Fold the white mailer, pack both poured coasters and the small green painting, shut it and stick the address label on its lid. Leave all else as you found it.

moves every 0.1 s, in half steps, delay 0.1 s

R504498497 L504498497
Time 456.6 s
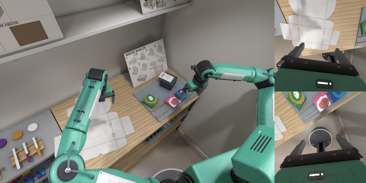C550 R587672387500600499595500531110e679628388 L459675369500600500595500531110e450632277

R504496497 L504494499
R502488500e498492502 L502486500e501488506
R502476500e498478502 L502474498e501476506
R504466497e498468502 L504466497e501466504
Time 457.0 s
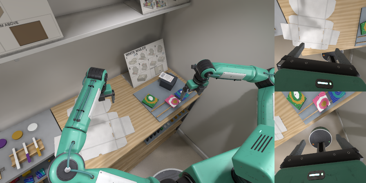C550 R587670387500600499595500531110e679627388 L459673369500600500595500531110e450631277

R504456497e498462500 L504456497e501460506
R502448498e498458500 L504446499e503456508
R502450498e496460501 L504448499e503456508
R504456499e498462502 L502456498e501458506
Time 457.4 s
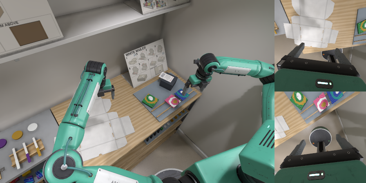C550 R587659387500600499595500531110e679616388 L459661369500600500595500531110e450620277

R504458499e498460502 L502456498e501458506
R504456499e498458500 L504454497e501456506
R504456497e498460500 L504454497e501458506
R504460497e498464502 L504460497e501460506
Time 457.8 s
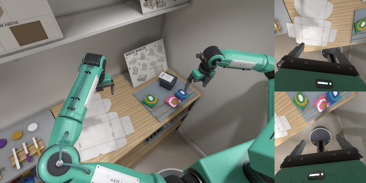C550 R587650387500600499595500531110e679608388 L459653369500600500595500531110e450613277

R502460500e498464502 L502460500e501460506
R502458500e498462502 L502456500e501458506
R504456497e498460500 L504454499e501458506
R504460497e498462502 L504458497e501460506
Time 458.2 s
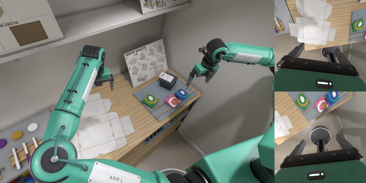C550 R587641387500600499595500531110e679600388 L459644369500600500595500531110e450604277

R504458499e498462502 L504458497e501458506
R502456500e498460502 L504456497e501458506
R502456498e498460500 L504456499e501456506
R504460497e498462500 L504458497e501458506
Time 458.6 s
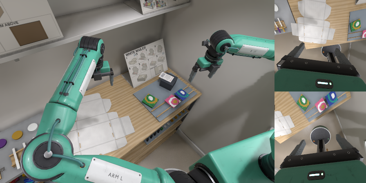C550 R587632387500600499595500531110e679590388 L459635369500600500595500531110e450595277

R504460497e498462502 L504458497e501460506
R504462499e498464502 L504460497e501460506
R504468499e498466502 L502466500e501462506
R504478497e499476504 L502478500e499472506
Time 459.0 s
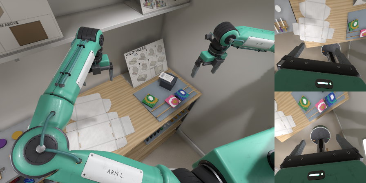C550 R587623387500600499595500531110e679580388 L459626369500600500595500531110e450584277

hold
hold
hold
hold
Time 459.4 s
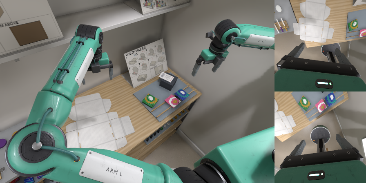C550 R587622387500600499595500531110e679578388 L459625369500600500595500531110e449583277

hold
hold
B502506505
B507517515
B511530526
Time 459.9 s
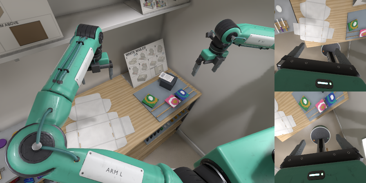C550 R585622387500600499595500532110e673578390 L457624367500600500595500532110e446583274

L485504496 B515541535
B517550542
B519556548
B519557549
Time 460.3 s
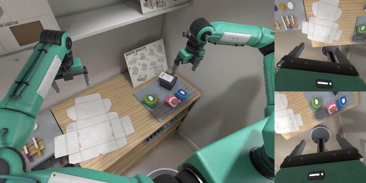C550 R549622384500600499590500543110e634578397 L424625350500600500590500543110e423583254

B519554547
B517551544
B515542537
B511532528
